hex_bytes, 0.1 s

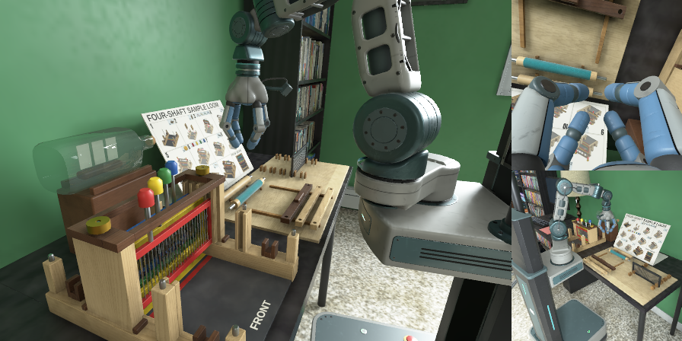R -24 179 740, -3 100 -1, -82 -3 -56, 34, tips 0 -26 157, 27 0 157, 0 27 158, -26 0 157. Base. Camera 388, 1 33 94, 100 -2 0

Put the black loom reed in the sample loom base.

7726ED837807803842CBE80080080080080080080080D80D800800800800800800
